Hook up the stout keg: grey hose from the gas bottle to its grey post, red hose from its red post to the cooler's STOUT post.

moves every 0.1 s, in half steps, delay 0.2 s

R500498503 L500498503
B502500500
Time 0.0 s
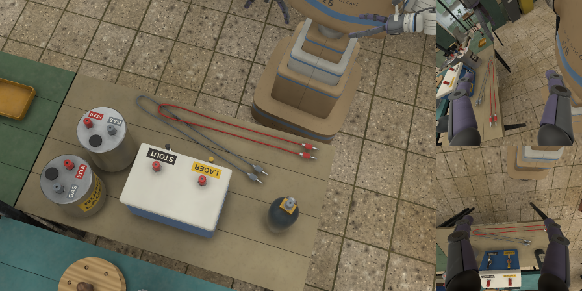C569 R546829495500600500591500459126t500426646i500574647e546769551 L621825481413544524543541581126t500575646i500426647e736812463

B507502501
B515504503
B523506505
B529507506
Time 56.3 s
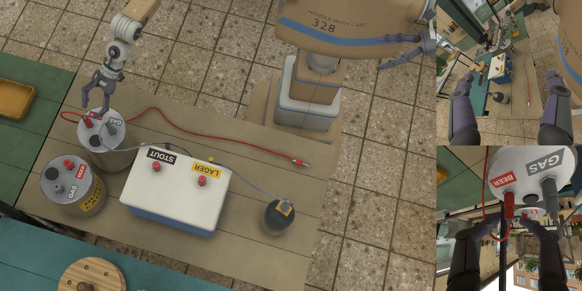C569 R401846412450568446571497430036t500474646i500526647e464785496 L615767420410543500522545586126t500575646i500426647e731757430

R540428542
R534432536e507490538
R527438530
R522448523
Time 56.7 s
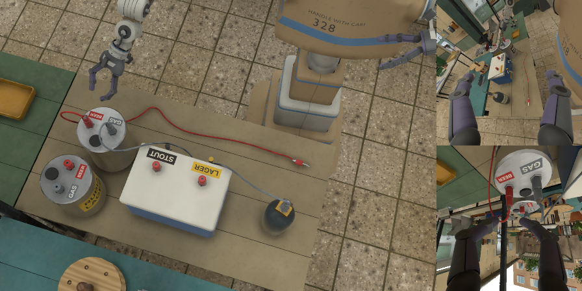C569 R409831421450568446571497430036t500474646i500526647e466778509 L615767420410543500522545586126t500575646i500426647e731757430

R516462518
hold
R503492503
hold
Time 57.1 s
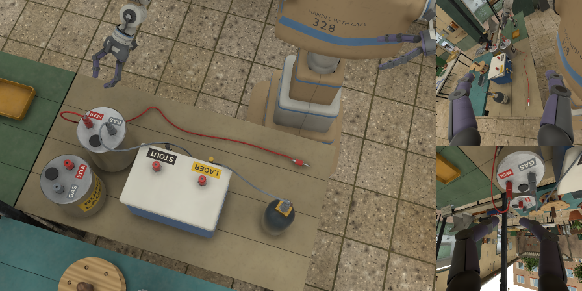C569 R413821426451568446571497430036t500474646i500526647e467777514 L615767420410543500522545586126t500575646i500426647e731757430

hold
R527500498
R553502492499500498500
R577506489497502493500
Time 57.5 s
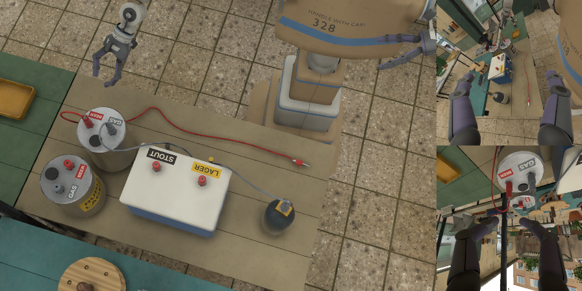C569 R414821426451569446571496430036t500474646i500526647e467777514 L615768419410543500522545587126t500575646i500426647e731757430

R591510485497504486500
R610516480495506476500
R620522478492508464500
R627528478491512456500
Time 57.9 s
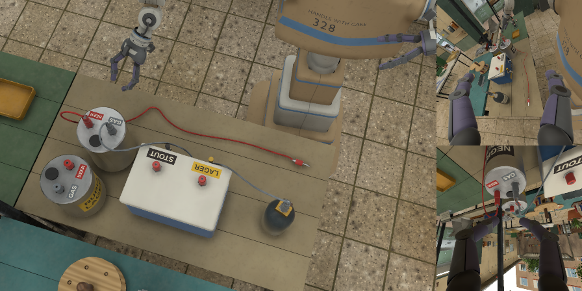C569 R430823423454571446570491429036t500474646i500526647e467777515 L615767420410543500522545586126t500575646i500426647e731757430

R631532478492514452500
R631536478495514450500
R631542478497516449500
R630546476499516449500
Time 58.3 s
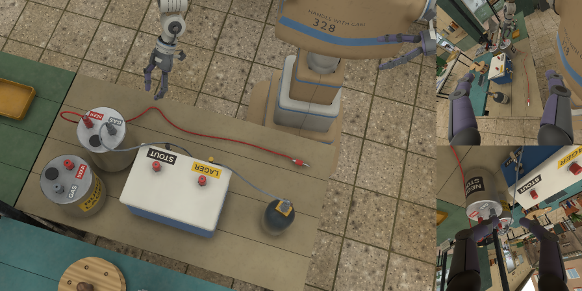C569 R456829419471578445557467424036t500474646i500526647e466778510 L615768419410543500522545587126t500575646i500426647e731757430

R629550477499516449500
R625554478502516450500
R623556479504518451500
R623560479509518451500
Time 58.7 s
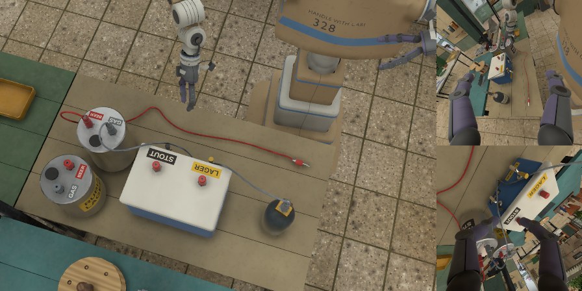C569 R482840413494584446533450420036t500474646i500526647e464781500 L615768419410543500522545587126t500575646i500426647e731757430

R619562479509518451500
R619568479511518452500e508536439
R615568480513518452500e513540441
R612568479514516454500
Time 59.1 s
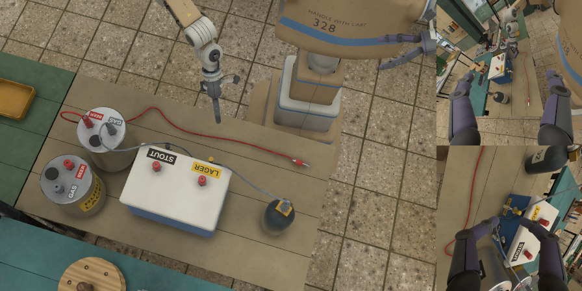C569 R508853409516585450504449414036t500474646i500526647e465788488 L615768419410543500522545587126t500575646i500426647e731757430

R610572480516516455500
R612576479519516456500
R612582479521516455500
R609584481524516456500
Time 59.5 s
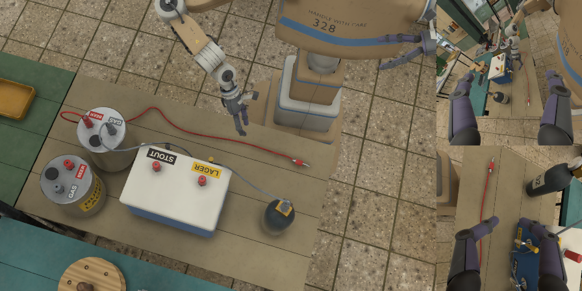C569 R531868404537582457479462410036t500474646i500526647e468798476 L615767419410543500522545586126t500575646i500426647e731757430

R604582480523516461500
R600582482520512468500
R595578484515508477500
R583572487509506486500
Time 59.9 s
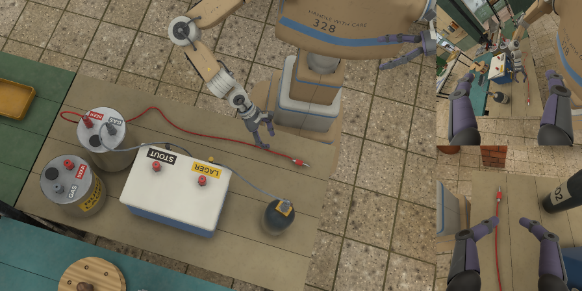C569 R554885400556575465461487409036t500474646i500526647e478814465 L615768419410543500522545587126t500575646i500426647e731757430

R570566487e563546469
R558558490501502497500
R548550492
R537542496
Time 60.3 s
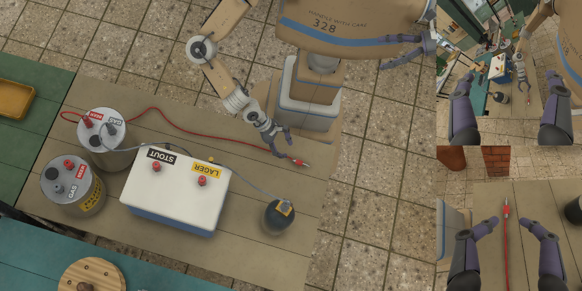C569 R571900397562572468458497409036t500474646i500526647e491826458 L615767419410543500522545586126t500575646i500426647e731757430

R523532497
R510516498
hold
hold
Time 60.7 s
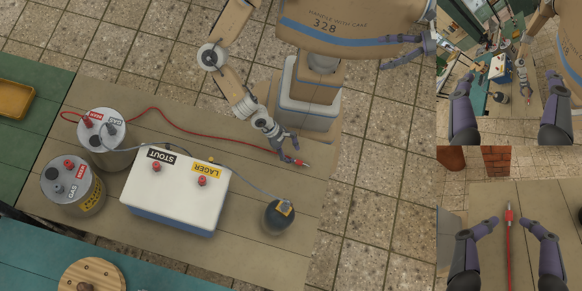C569 R577908396562572468457497410036t500474646i500526647e500832455 L615768419410543500522545587126t500575646i500426647e731757430

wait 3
R496498501
R494498502
hold
hold
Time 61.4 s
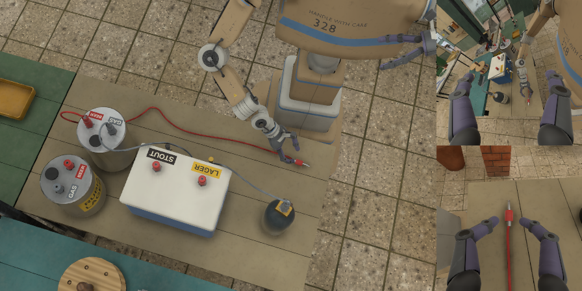C569 R577909396562572468457497410036t500474646i500526647e501832455 L615768419410543500522545587126t500575646i500426647e731757430

hold
R511518496500498500500t500503500i500495499
R522538489t500514496i500479493
R528550489500498500500t500505499i500492498
R525548488t500516495i500478492
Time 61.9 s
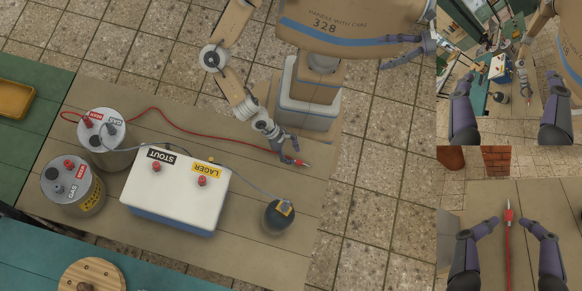C569 R578911395562572469458497409031t500475646i500523646e502833455 L615768419410543500522545587126t500575646i500426647e731757430

R520540492t500494502i500510503
R513528495498500501500i500511504
R504520500t500489504i500515505
hold
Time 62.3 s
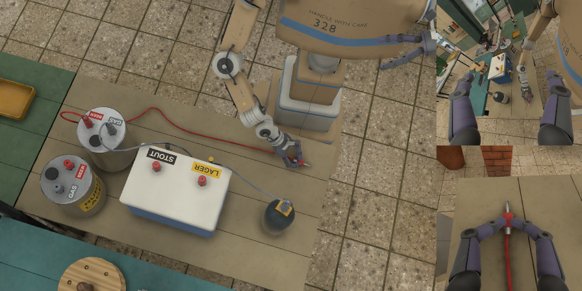C569 R583920392563572469459497409014t500483644i500514644e513836452 L615767419410543500522545586126t500575646i500426647e731757430

Ri500502500
hold
Rt500496501
Ri500499500
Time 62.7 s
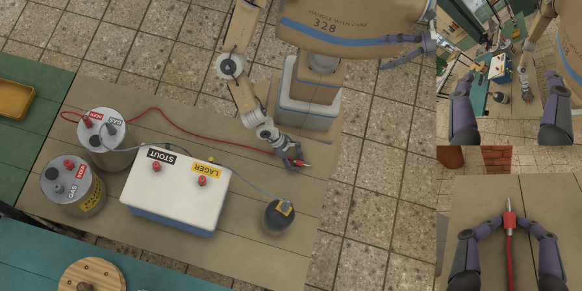C569 R584921392563571469459496409028t500478646i500523646e515837451 L615768419410543500522545587126t500575646i500426647e731757430

Rt500502501i500495500
R503502503t500503501
R505502502t500504500i500495500
Rt500505500i500495500
R500502500t500504500i500495500
Rt500499501i500499500
